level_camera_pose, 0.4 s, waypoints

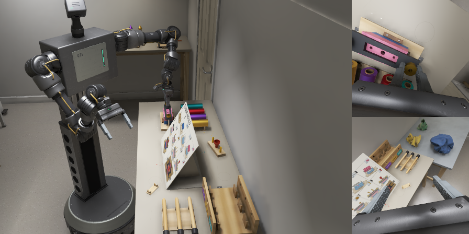R -246 771 1125, 53 68 -51, -69 0 -73, 106. L -55 1002 1800, 0 100 0, -30 0 96, 27. Base. Camera 1968, 0 53 85, 100 0 0
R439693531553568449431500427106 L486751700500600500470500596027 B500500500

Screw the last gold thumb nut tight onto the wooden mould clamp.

L486751700500600500472500596042
